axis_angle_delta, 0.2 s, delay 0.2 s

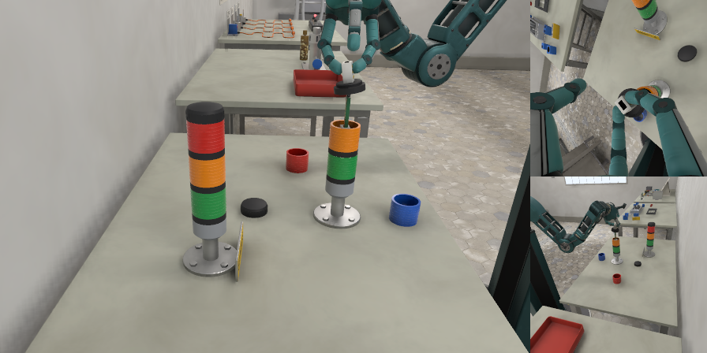R 419 348 292, -5 62 -78, 4 -78 -62, 44, tips 0 -60 153, 17 10 154, -10 6 153. Base. Camera 419 1092 424, 16 -89 -42, -98 -19 2

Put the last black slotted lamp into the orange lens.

position: 0.0 0.1 -3.3; rotation: 0.39 -0.73 0.56 0.1; gripper: 3.0; thumb: 0.0 0.0 0.0; index: -1.1 -0.6 -0.5; middle: -0.8 0.5 -0.1
base: 0.0 0.0 0.0
